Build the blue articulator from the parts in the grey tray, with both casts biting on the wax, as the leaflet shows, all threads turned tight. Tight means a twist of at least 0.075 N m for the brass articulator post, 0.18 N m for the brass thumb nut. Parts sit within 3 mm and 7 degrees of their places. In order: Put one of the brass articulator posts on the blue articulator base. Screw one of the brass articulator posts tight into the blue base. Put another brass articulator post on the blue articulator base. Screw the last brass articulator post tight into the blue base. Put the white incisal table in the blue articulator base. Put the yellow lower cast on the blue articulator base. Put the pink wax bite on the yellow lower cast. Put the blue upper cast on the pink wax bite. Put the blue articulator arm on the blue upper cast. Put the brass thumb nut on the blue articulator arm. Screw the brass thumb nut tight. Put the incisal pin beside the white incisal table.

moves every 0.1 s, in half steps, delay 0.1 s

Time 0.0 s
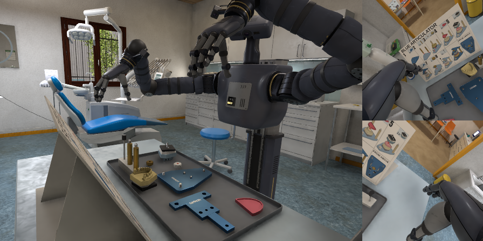C512 R436524464500600500419500441096t515488623i521606624m504606625r487607622l472604602e457518548 L518498389500600500581500559096t515512623i521394624m504394625r487393622l472396602e605488377

hold
B500500506
B500500520
R501500498 L502500499 B500500539
L505500496 B500500553
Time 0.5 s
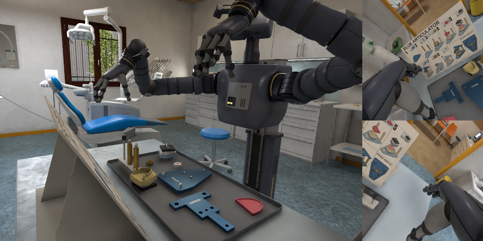C512 R439525456500600500423500436096t515488623i521606624m504606625r487607622l472604602e456518541 L525498385500600500577500564096t515512623i521394624m504394625r487393622l472396602e612488378

R507498494 B500500560
L505500496 B500500558
B500500549
B500500534
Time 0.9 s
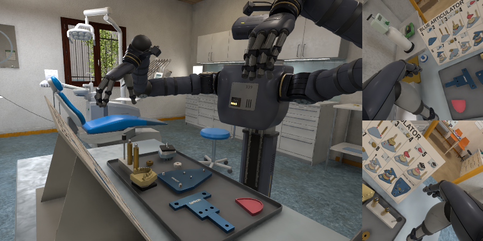C512 R452524431500600500435500424096t515488623i521606624m504606625r487607622l472604602e453518517 L549498376500600500565500576096t515512623i521394624m504394625r487393622l472396602e635488384

R495500504 L495500506 B500500516
R495502506 L493500504
hold
R499500502
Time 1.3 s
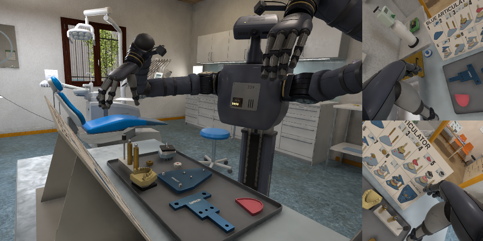C512 R454524428500600500437500422096t515488623i521606624m504606625r487607622l472604602e453518514 L552498375500600500563500578096t515512623i521394624m504394625r487393622l472396602e639488386

hold
hold
hold
hold
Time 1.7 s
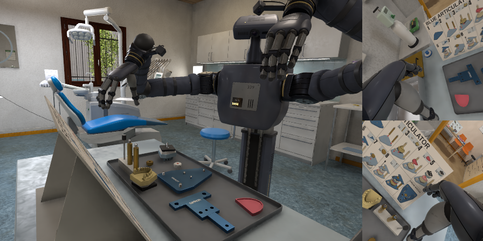C512 R454524428500600500437500422096t515488623i521606624m504606625r487607622l472604602e453518514 L552498375500600500563500578096t515512623i521394624m504394625r487393622l472396602e638488386

hold
Ri499500500m500495500r500499500
Ri497500500m500471496r500482501l500495503
Ri495500500m501446477r501452490l503467506
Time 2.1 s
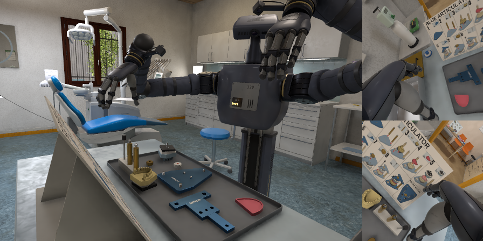C512 R453524428500600500437500422096t515488623i521606624m504603625r487606622l472604602e453518514 L552498375500600500563500578096t515512623i521394624m504394625r487393622l472396602e638488386

Ri495500500m502447460r502437461l507440489
Rm502468455r502456449l507442460
Rr501482461l502470454
Rr501498480l500494469
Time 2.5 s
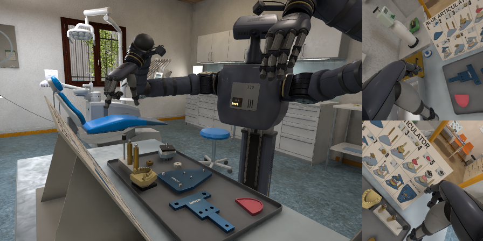C512 R453524428500600500437500422072t515488623i515605624m506544578r489540574l478537571e453518514 L552498375500600500563500578096t515512623i521394624m504394625r487393622l472396602e638488386

Rl501502489
Rm500500499r500500495l501500496
Rr500500498
Rl500500499
Li501500500r500513502l500503502
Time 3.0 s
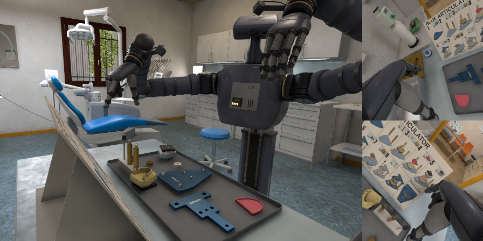C512 R454524428500600500437500422072t515488623i515605624m506544575r490540566l479539560e453518514 L552498375500600500563500578096t515512623i521394624m504394625r487393622l472396602e638488386

Li502500500m501500500r500546492l502524507
Li502500500m502500500r502561468l506556494
Lr503550450l507561465
Lr502521454l505537452
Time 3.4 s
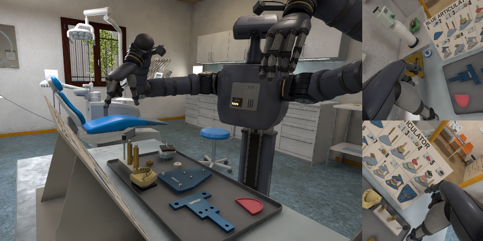C512 R454524428500600500437500422072t515488623i515605624m506544575r490540566l479539560e453518514 L552498375500600500563500578096t515512623i523395624m505394625r487439613l474423609e638488386

Lr501504475l502511466
Ll500499486
Lr500500498
Lr500500499l500499497
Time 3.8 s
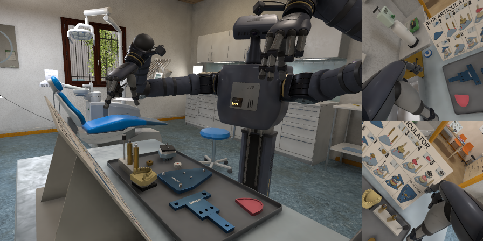C512 R454524428500600500437500422072t515488623i515605624m506544575r490540566l479539560e453518514 L552498375500600500563500578096t515512623i523394624m506394625r490460567l479462562e638488386

Lr500500499
R504500499499500498500
R509504495496498495500
R516506491493498490500e499500504
R523508487491498484500e497500511
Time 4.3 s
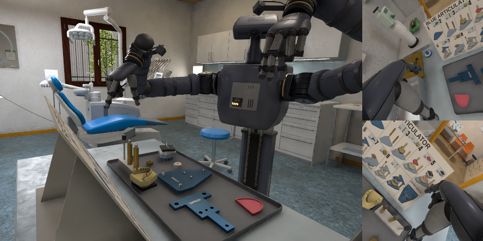C512 R455525427503600498438500422072t515488623i515605624m506544575r490540566l479539560e453518515 L552498375500600500563500578096t515512623i523394624m506394625r490460566l478461560e638488386

R531508484489498478500e497500511
R538508482488498472500e497500511
R547506482485498465500e498504513
R553506482483500459500e497504518
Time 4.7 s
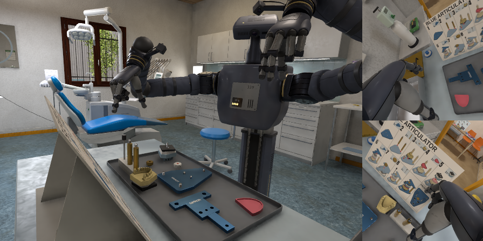C512 R462526424518598491439504421072t515488623i515605624m506544575r490540566l479539560e452518516 L552498375500600500563500578096t515512623i523394624m506394625r490460566l478461560e638488386

R559502482482502453500e496504522
R566494482481504445500e496502522
R568486484483506436500e498506520
R567478486485508429500e498502520
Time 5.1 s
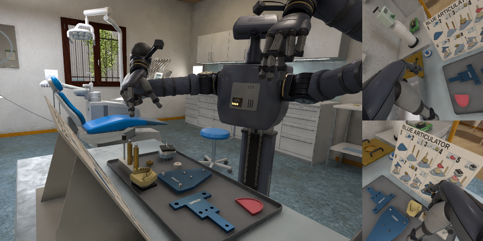C512 R478526419555581477442517420072t515488623i515605624m506544575r490540566l479539560e451519521 L552498375500600500563500578096t515512623i523394624m506394625r490460566l478461560e638488386

R564468489489512422500e497506526
R553456490491516415500e497504526
R541448490493520408500e498504528
R524438491497524401500e498502528
